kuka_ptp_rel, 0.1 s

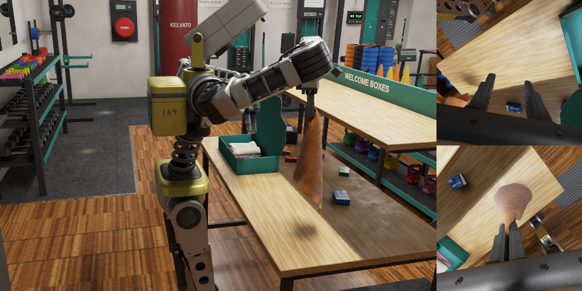R joints 129 42 -105 114 -65 88 98, 377 -149 423, 9 -1 -100, -50 -87 -4, 3. L joints 63 86 -71 128 101 -69 -3, 318 258 248, 2 -39 -92, 66 70 -28, 44. Torso joints 486. Base. Camera -219 -1322 750, 23 92 -33, 97 -24 2

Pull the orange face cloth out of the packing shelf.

R: GRIP(0.0)
L: PTP_REL {A1 -1.12, A2 -1.39, A3 -0.35, A4 1.10, A5 -1.14, A6 3.09, A7 -0.99}
